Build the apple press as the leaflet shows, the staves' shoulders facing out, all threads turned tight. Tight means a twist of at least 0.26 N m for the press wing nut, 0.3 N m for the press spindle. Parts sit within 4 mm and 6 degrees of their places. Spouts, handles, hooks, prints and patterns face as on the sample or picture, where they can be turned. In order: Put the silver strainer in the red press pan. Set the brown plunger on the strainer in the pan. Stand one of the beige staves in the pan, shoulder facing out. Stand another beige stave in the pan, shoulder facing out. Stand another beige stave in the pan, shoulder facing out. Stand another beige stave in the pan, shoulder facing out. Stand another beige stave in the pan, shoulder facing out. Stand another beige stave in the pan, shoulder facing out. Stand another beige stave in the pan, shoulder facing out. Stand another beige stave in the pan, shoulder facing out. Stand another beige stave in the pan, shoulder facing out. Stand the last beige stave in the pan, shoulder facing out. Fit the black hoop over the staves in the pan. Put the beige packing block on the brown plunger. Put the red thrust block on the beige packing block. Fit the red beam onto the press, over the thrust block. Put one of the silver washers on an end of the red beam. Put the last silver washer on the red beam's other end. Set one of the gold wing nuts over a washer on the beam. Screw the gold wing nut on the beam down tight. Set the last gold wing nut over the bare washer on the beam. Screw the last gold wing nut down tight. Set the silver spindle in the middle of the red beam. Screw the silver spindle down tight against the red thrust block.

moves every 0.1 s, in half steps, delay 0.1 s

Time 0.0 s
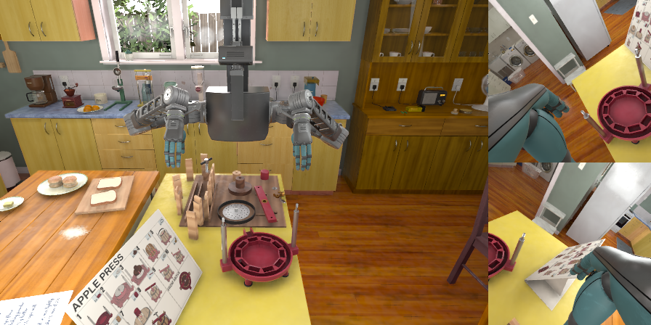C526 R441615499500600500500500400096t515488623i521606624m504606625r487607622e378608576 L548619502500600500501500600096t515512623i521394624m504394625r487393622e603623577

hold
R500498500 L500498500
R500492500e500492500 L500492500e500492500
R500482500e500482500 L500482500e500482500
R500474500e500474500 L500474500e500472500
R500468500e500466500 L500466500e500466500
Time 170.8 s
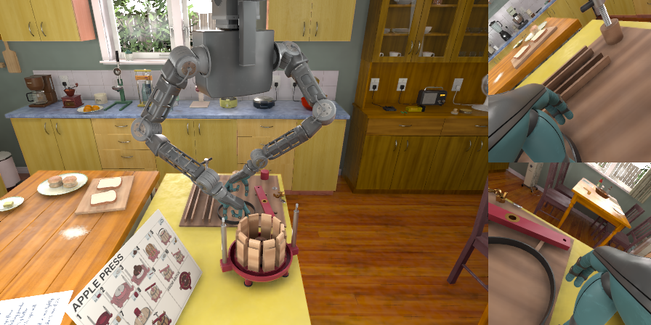C526 R489695516500600505599501489069t515505625i524589626m506589625r490540566e396608553 L490695566500600495599499489069t515496624i523411625m506411625r490460566e587595573

R497532503 L501528496e490518514
R499520502 L501518498e494514513
R501510498 L501506498500500500500e498506508
L500502500e499504504
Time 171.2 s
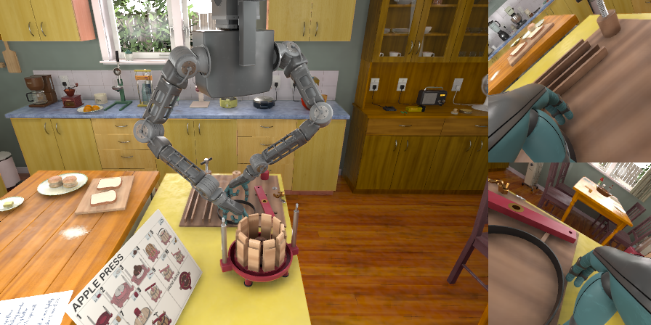C526 R489702517500600505599501489069t515505625i524589626m506589625r490540566e398609553 L490700565500600495599499489069t515496624i523411625m506411625r490460566e585598576

R500500500
hold
hold
R499500504 L501500496
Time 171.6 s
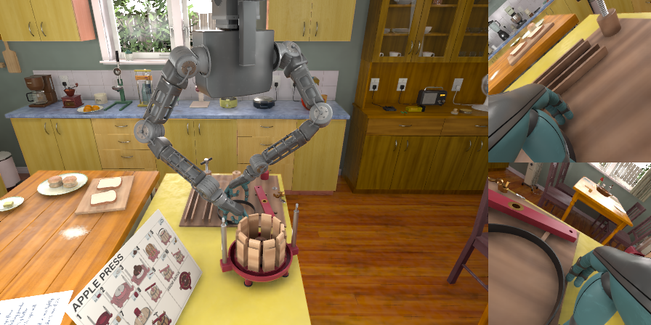C526 R489702517500600505599501489069t515505625i524589626m506589625r490540566e399609553 L490700565500600495599499489069t515496624i523411625m506411625r490460566e585599577

R500500508 L500500492e499504504
R500500513 L501500490e500506508
R502500513 L501500490e500506506
R502500513 L502500488e498504506
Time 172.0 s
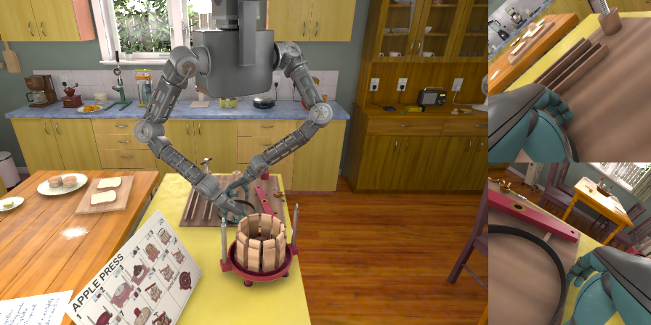C526 R489702518500600505599501489069t515505625i524589626m506589625r490540566e398609554 L490700564500600495599499489069t515496624i523411625m506411625r490460566e585599577

R501498511 L501500490e498506506
R500500508 Le499504504
hold
Rt503499500
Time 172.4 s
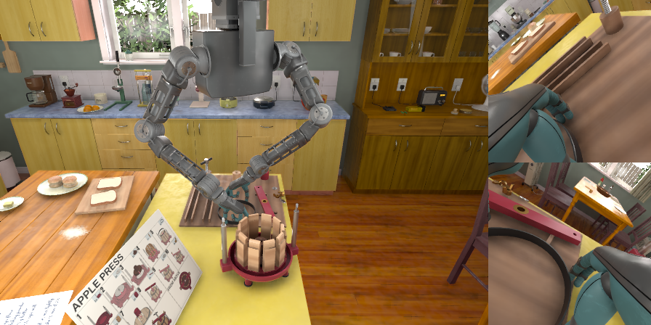C526 R489702520500600505599501489070t513505625i523590626m506589625r490540566e398609555 L490700563500600495599499488070t516496624i523411625m507410625r490460566e585600578

Lt498500500
Rt504500500
R498500506i501498500 L500500494m499502500
R500500508t504500500 Le500506508
Rt505500500 Lt497500500
hold
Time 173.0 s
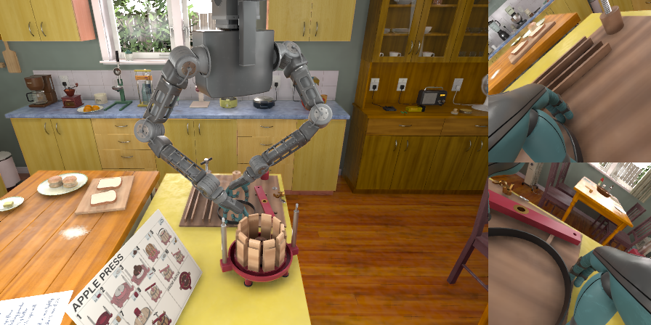C526 R489702520500600505599501489071t513504624i523590625m506589625r490540566e398609555 L490700562500600495599499488070t516496624i523411625m507410625r490460566e585600579

Rt505501500 Lm498503500
R498502506t505501500
R498500506t506501500i502498499
R498494506t506501500 L500494494t496499500
R500484506i502497500 L500484492
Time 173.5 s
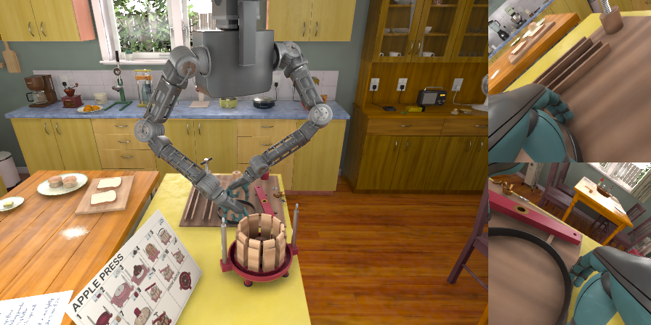C526 R489702520500600505599500489071t514504624i524590625m506589625r490540566e398609555 L490700563500600495599499488071t516496625i523411625m507410625r490460566e585601580

R500466508 L500464492m498503499
R500452508t506502501 L500448492
R498456508502500499500 L500452492
R498468506 L500464492m497504500
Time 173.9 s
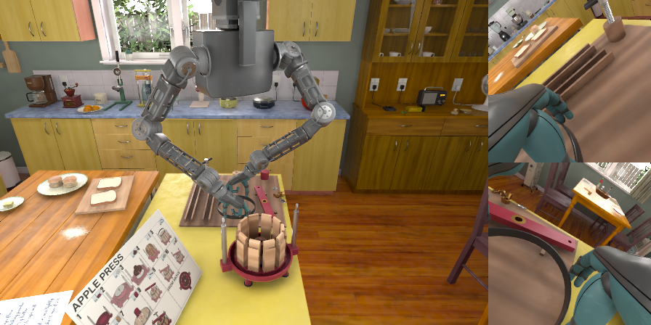C526 R489694520500600504599500489071t514504624i524590625m506589625r490540566e395607556 L490693563500600495599499488070t516496625i523411625m507410625r490460566e588599580

R500482508 L500480492t496499499
Ri501497501 Lt496499499
Rt506502500
hold
R500500508i500496500
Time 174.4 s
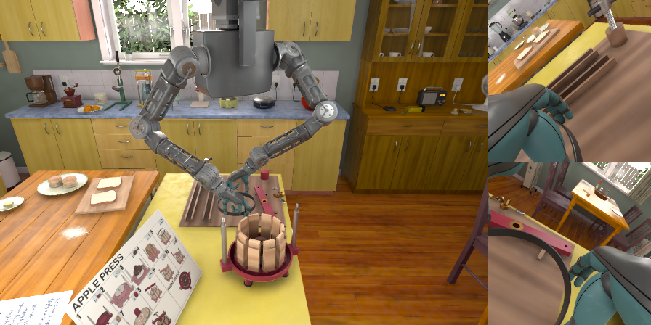C526 R489691520501600505599500489071t515504624i524590626m506589625r490540566e393606556 L490689563500600496599499488071t515496624i523411625m506410625r490460566e590598580

R501492502 L502490486t496498500
R503482497 L504478478m498504500
R506464481t507503500e499498496 L508460465
R509450469e500498487 L510446453
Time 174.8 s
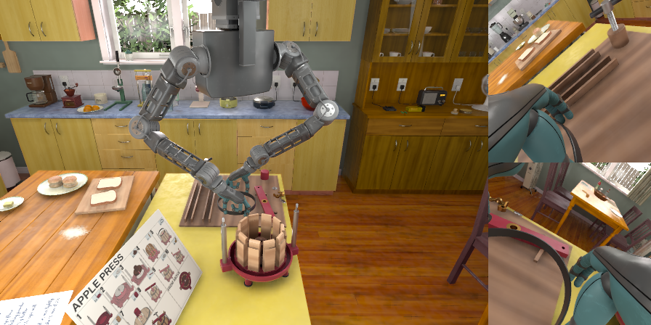C526 R490688518501600505599500489071t514503624i523589625m506589625r490540566e393606555 L491687561500600496599499488070t515496624i523411625m506410625r490460566e591597579

R515438457t507503501 L514436439
R517432451i502496500 L518430432
R517430449 L519426430m499505500
R517430449t507504500 L519426430t497498501
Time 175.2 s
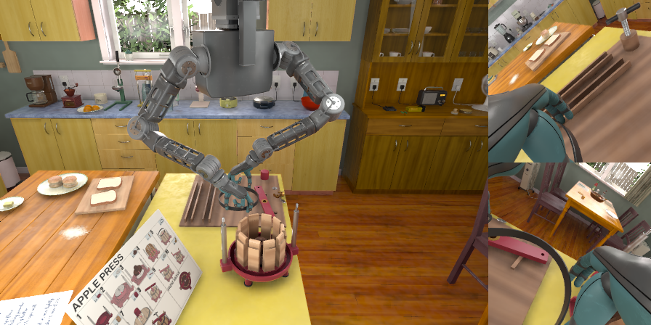C526 R493675507501600504599500489071t514504625i523589625m506589625r490540566e394605550 L494673550500600495599499488071t515496624i523411625m506410625r490460566e595589574

R517430449 L519426430
R520430447 L521428431t496497500m498505499
R520434446 L522432427t497499500m498503499
R522438440t507503500 L524436421t499494500i500503500m499504499r500500499
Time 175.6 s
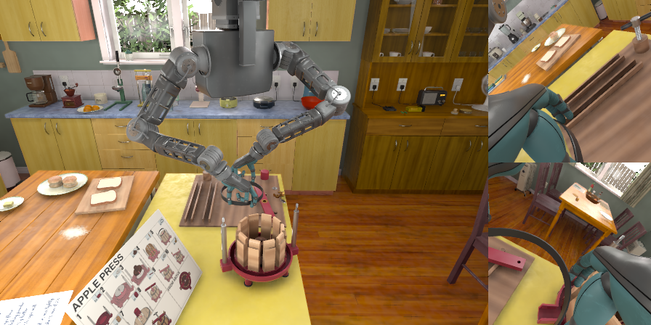C526 R497660494501600505599500489070t515504624i524590625m506589625r490540566e396605540 L498659538500600496599499488070t515496625i523411625m507410625r490460566e598580569

R526452428e540506449 L526448412t500488500i500506500m499507499r500500497
R528466419e551508448 L529462402t499487500i500507500m499508500
R530480413i501495501 L531478397t498491500i500503500m498507500r500500497
R531490411 L532490395t497497500i500499500m498506500r500500497
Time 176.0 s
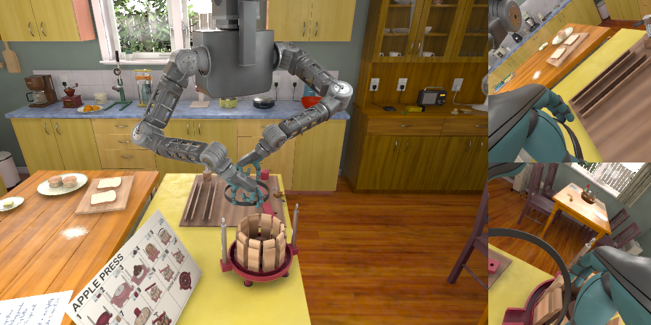C526 R502651477501600505599500488070t515504624i524590625m506589625r490540566e404606529 L503649520500600496599499488063t518491625i523417625m508409625r490460563e598574565

R533498412t508504501 L531496397t497500500i500497500m498505500r500500497e468496474
R533500410i501495500 L533498395t497502500i500496500r500500497e463496470
R531502409i501495500 L532500395t497502500m498504500r500499499e455500470
R528506412 L530504398t496502500i500498500m498503500e447502467
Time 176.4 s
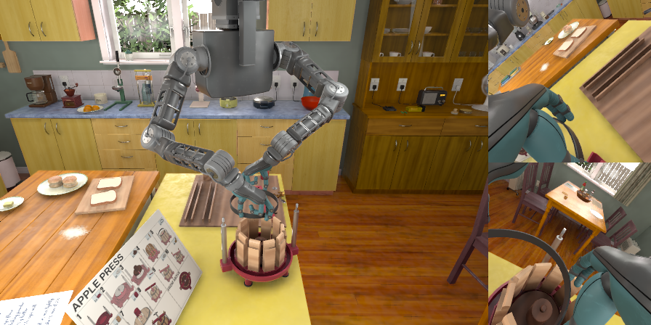C526 R508650457501600505599500488070t515504625i524590626m506589625r490540566e418605517 L510649500500600496599499487066t519493625i523414626m509409625r490460559e592574560

R525512424 L527508410t496502500i500498500r500499502
R522518442 L522514427t497499500i500501500m498504500
R514520467i501494500 L512516452t497494499i500503500m497506499r500499500
R508518486 L507514471t498488499i500506500m497509499r500499498
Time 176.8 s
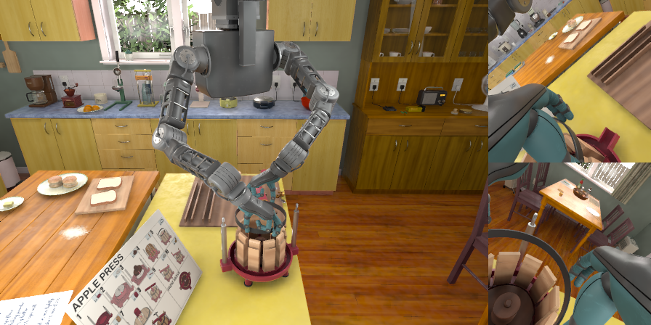C526 R513653441501600506599500488070t515504625i524590626m506589625r490540566e431601507 L514652484500600496599500487068t518494625i523413626m509409626r490459561e580575554

R503512497 L505508485t497487499m497510499r500500497
Rt507504500 Lt497494500i500501500m497508499r500499497
R502502507500500500500 Lt496499500i500497500m497506500
Lt496502500i500496500m498505500
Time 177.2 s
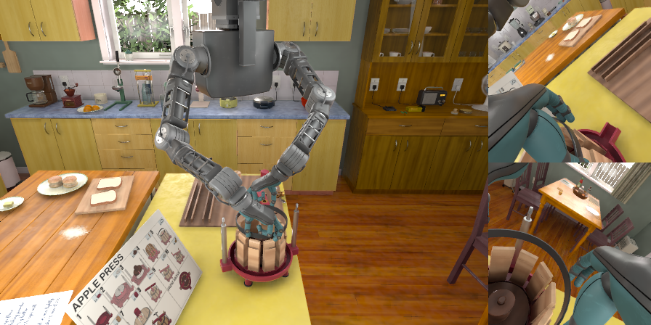C526 R513655439501600505599500488070t515504625i524589625m506589625r490540566e434600506 L515654482500600496599499487061t519489625i523418626m509409625r490458557e577576553

Lt496503500i500496500
Lt496504500i500497500m498503500r500501502
R500506506504498501500 L500498492500498500500r500502503
R498510506506498500500 L500502492502498499500t497503500r500502504
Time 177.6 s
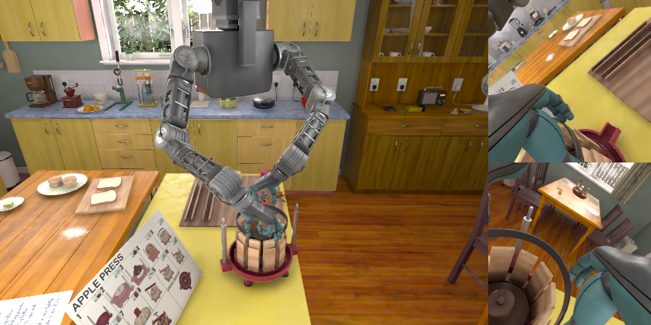C526 R513655439500600505599500488070t515504624i524589625m506589625r490540566e434600506 L515654482500600496599499488067t518493625i523413626m509409626r490458558e577576553

R498516506i501494500 L498508493t497501500r500501503
R500520506504500499500t506504500 L500512494502496501500t497496500i500502500m497506500
R500522506 L500516494t498490500i500504500m497508499r500499499
R501520504 L500514492500498500500t498487499i500506500m497510499r500500497
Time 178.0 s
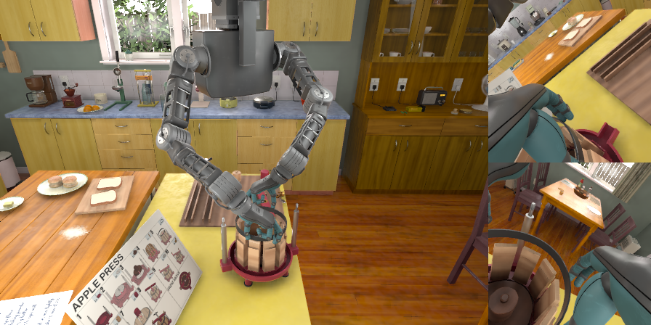C526 R513659440501600508599500489070t515504624i524589625m506589625r490540566e436600506 L515657482500600499599500488068t518494625i523414626m509408626r490459562e574577552

R500520506 L500514492t498490499i500503500r500500497
R502518507 L502514494t497496500i500499500m497507500r500499497
R502520507 L502516494t496500500i500497500m497506500
R500522506t506505501 L502516492t496502500i500496500m497505500
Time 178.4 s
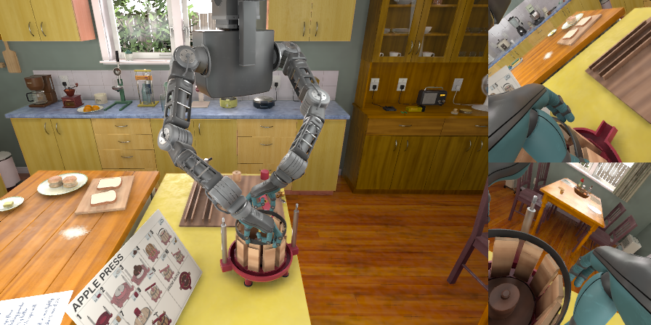C526 R513662440501600508599500489070t515504624i524589625m506589625r490540566e437600506 L514660482500600499599500488063t519490625i523416626m509409625r490458558e571579552

R500520506 L502516492t496503500m497504500r500500501
R501518504 L502514492t496503500i500498500r500501502
R501514504 L500510494t496503500i500498500m497503500r500501503
R500508506t506505500 L500504494t497503500r500501503
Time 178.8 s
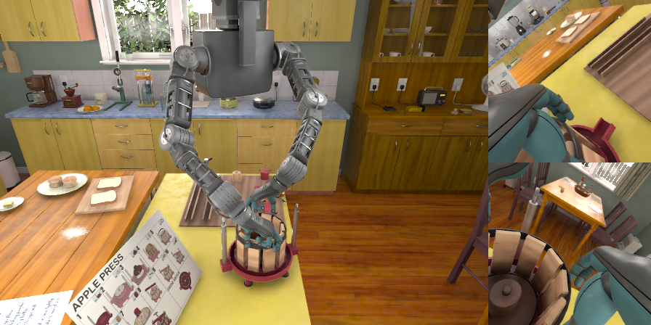C526 R513666440501600508599500489070t515504625i523589625m506589625r490540566e438601507 L515664482500600499599500488067t518493625i523413626m509409626r490458559e569581552

R500504506 Lt497501500
Lt497496500i500502500m498505500
Lt498490500i500505500m498508499r500499499
Lt498485499i500507500m498510499r500499498
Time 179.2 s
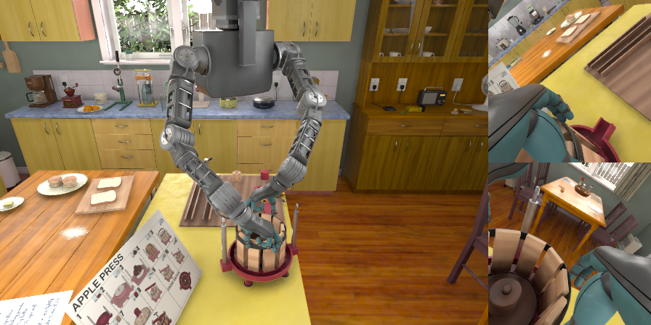C526 R513667440501600508599500489070t515504624i524589625m506589625r490540566e439601507 L514664482500600499599500488068t518494625i523413626m509409626r490459561e568581552

Lt498489499i500504500m497509499r500500497
R501504502 L501500496t497495500i500499500m497507500r500499497
R501502498 L502498501t496500500i500497500m497505500
R500498494i501494500 L502494507t496502500i500496500m498504500
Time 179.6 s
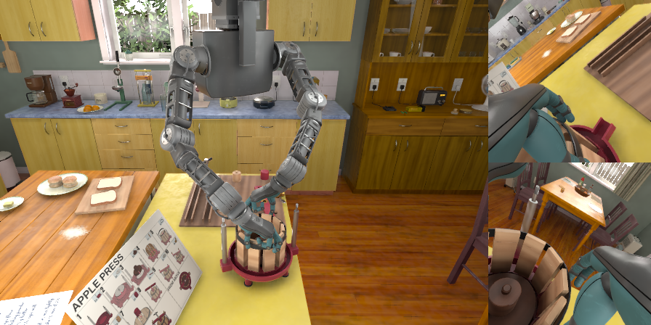C526 R513667439501600508599500489070t516504624i524589625m506589625r490540566e439601506 L514664483500600499599500488061t519489625i523417626m508410625r490458558e568581553

R501492490t505504500 L503488511t497503500i500497500r500500501
R501472490t502503500 L501470511t498500500i500501500m499505500r500501502e539482503
R501454490i500500501 L500454508t499500500r500501503
R498454493t497499500i499504500 L499454504t499504499i500496500m500497500r500501506
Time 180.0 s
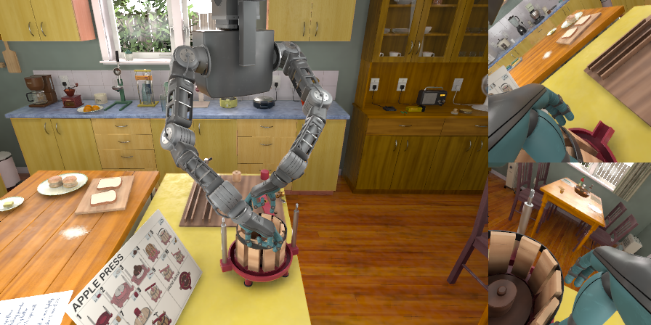C526 R513663437501600508599500489063t520508624i525584625m506589625r490540566e440599505 L515660485501600498599499489062t515491625i523415626m506414626r490458559e574580554

R497466497t495497500i499505500 L499466504i500495500r500501506
R498482499t496496500 L499480502r500501505
Rt497497500
hold
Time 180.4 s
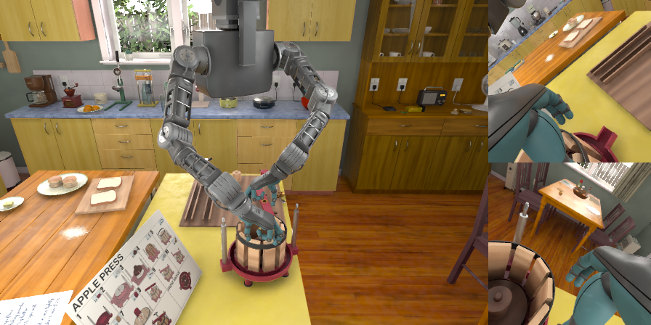C526 R513657437501600508599500489069t516505625i524589626m506589625r490540566e438598504 L515653485501600498599499489069t515495624i524411626m506411625r490460565e579576554

R500500500
R499498502
R495490503500502500500
R483480507500504500500t500505500i500495500m500494500
R466462515500508500500t500511500i500489500m500488500
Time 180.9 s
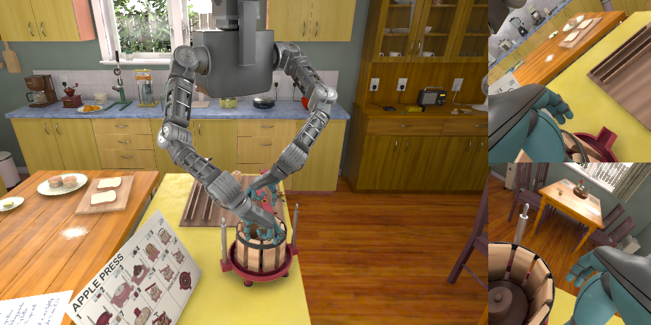C526 R513656437501600508599500488070t515504625i524589626m506589625r490540566e437599504 L515653485500600498599499489070t515496624i523411626m506411625r490460566e579576554

R449446522498514501500t500511500i500489500m500488500
R435436529498518501500t500511500i500489500m500489500
R427434535498520499500t500508500i500495500m500495500
R415446541498522499500t500503500i500496500m500497500
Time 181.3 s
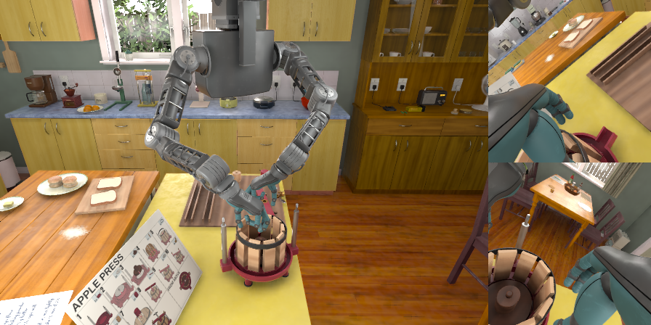C526 R503645441501600506598501479045t515516625i524576626m506575625r490540566e422600509 L515653485500600498599499489070t515496624i523411626m506411625r490460566e579576554

R403462544500526500500t500499500i500499500
R396482548499528502500t500504499i500496499m500496499r500500499
R391498551498530501500t500501500i500499500m500499500r500501500e398482584
R386510554498532501500t500502500m500501500r500500501e406480599
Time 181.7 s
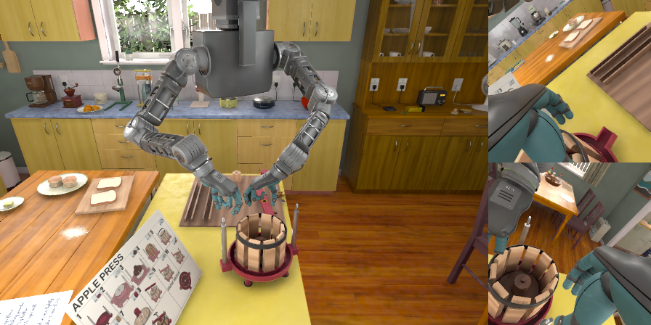C526 R483636450501600504592500461037t515520624i524572625m506572625r490540566e399598521 L515653485500600498599499489070t515496624i523411626m506411625r490460566e579576554

R384520553498532501500r500500501e420478608
R394526548497528503500e439482605
R410530544499524504500e461490597
R437524529499518502500
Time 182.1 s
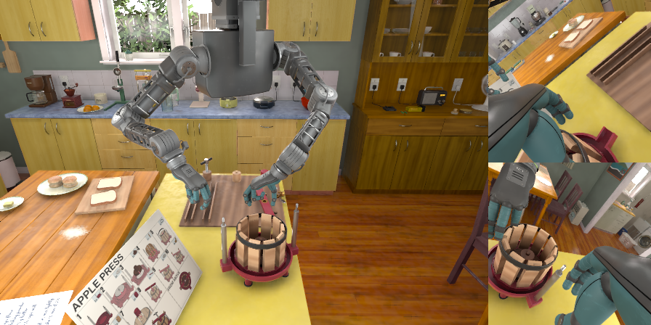C526 R459639461501600500581499441036t515521624i524572626m506573625r490540566e382594543 L515653485500600498599500489070t515496624i523411626m506411625r490460566e579576554

R464518516499510502500 L499500502
R486508506 L498504514
R495504503 L494508534500504500500t500497500i500503500m500503500
L487516563500506500500t500492501i500502500
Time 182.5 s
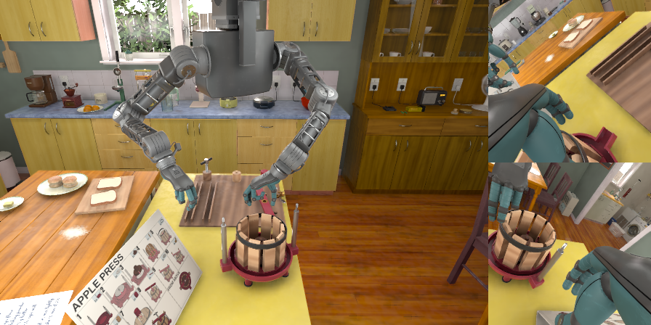C526 R449642466500600500575500434036t515521624i524572626m506573625r490540566e379593553 L514654486500600498599499489070t515496624i523411626m506411625r490460566e580577554

L482522589500508500500t500498500i500502500e547508531
L478526608500510500500i500501500e550506536
L476526614502512501500e545510538
L475528620502512501500e539512537
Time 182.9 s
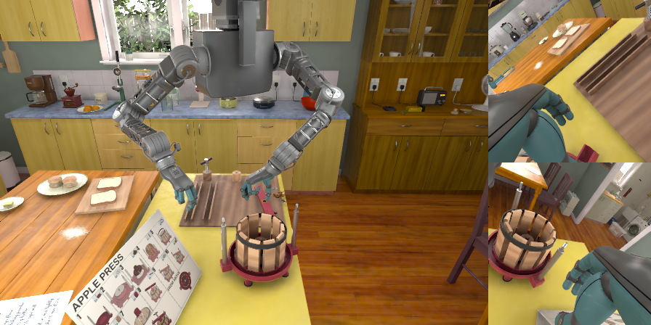C526 R449642466500600500575500434036t515521624i524572626m506573625r490540566e379593553 L511658504501600498599499483064t515492624i523413626m506413625r490460566e589578561

L475528624502512501500e533512535
L475528626502512501500e528512533
L475528626502512501500e522514532
L474528622502510501500e517516528
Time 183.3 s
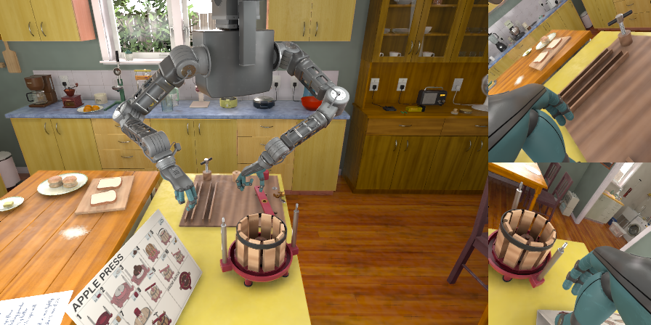C526 R449642466500600500575500434036t515521624i524572626m506573625r490540566e379593553 L506664530500600498597499474064t515493624i523413626m506414625r490460566e597581568

L477528620502510501500e511518526
L476528622502512501500
L475528624500512500500
L473530625500512500500
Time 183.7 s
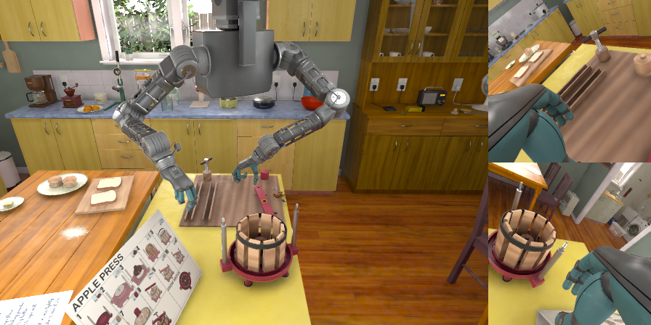C526 R449642466500600500575500434036t515521624i524572626m506573625r490540566e379593553 L500670557500600499594500466064t515493624i523413626m506414625r490460566e599585574

L475530624502512501500
L475528624502512501500
L475528624502512499500
L473528625501512498500
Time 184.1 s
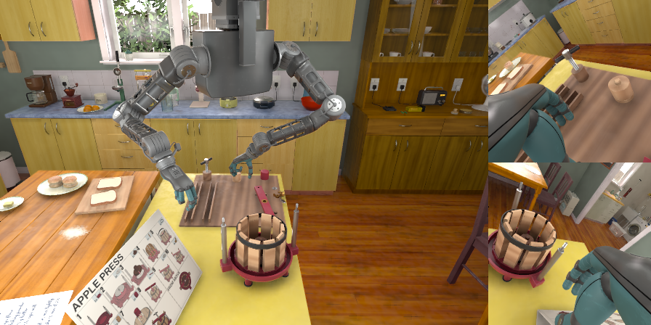C526 R449643466500600500575500434036t515521624i524572626m506573625r490540566e379593553 L495676584500600499591500458064t515493624i523413626m506414625r490460566e598593582

L474528622500512500500
L477528610502510501500
L483528591502508501500
L487524563500506500500e486526540
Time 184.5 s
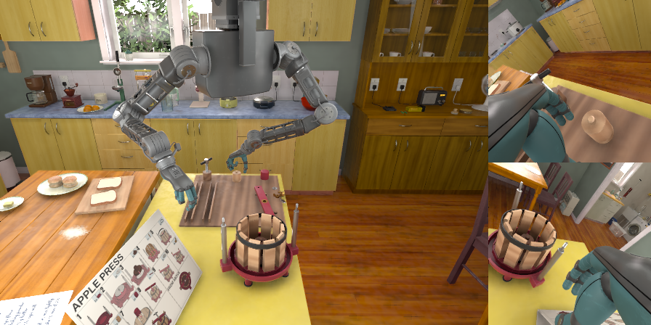C526 R449643466500600500575500434036t515521624i524572626m506573625r490540566e379593553 L490682609500600500587500451064t515493624i523413626m506414625r490460566e593602592

L492516539500504500500e492520541
L499508518e498512529
hold
hold
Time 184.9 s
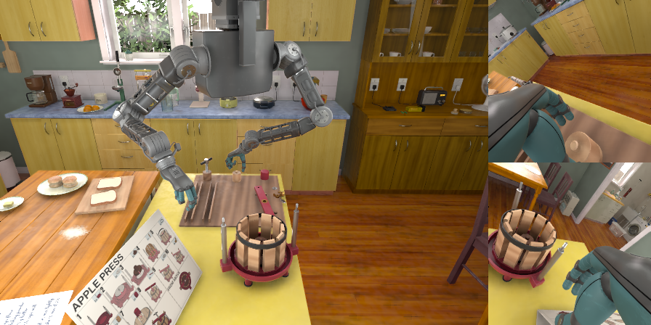C526 R449643466500600500575500434036t515521624i524572626m506573625r490540566e379593553 L488686619500600500586500448064t515493624i523413626m506414625r490460566e591607600

hold
L499510498
L498522493499502502500
L498536493
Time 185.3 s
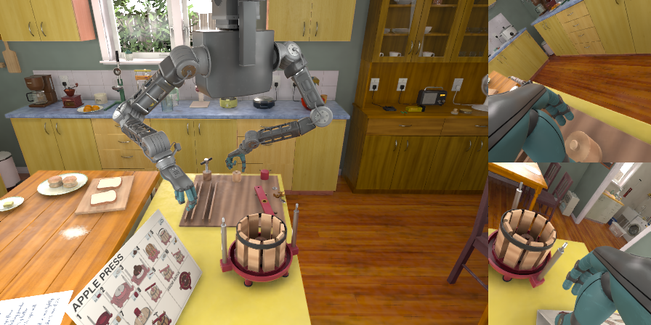C526 R449643466500600500575500434036t515521624i524572626m506573625r490540566e379593553 L488687619500600500586500448064t515493624i523413626m506414625r490460566e591607600

L500542494
L501534498
L501522498
hold
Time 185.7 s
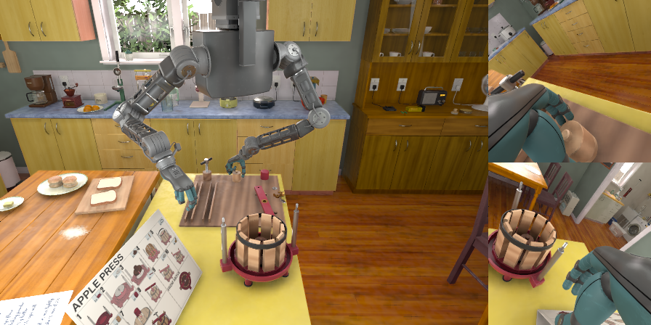C526 R449643466500600500575500434036t515521624i524572626m506573625r490540566e379593553 L487694618499600500585501448064t515493624i523413626m506414625r490460566e588608598

hold
L500500500
hold
Lt500494500i500504500m500505500
hold
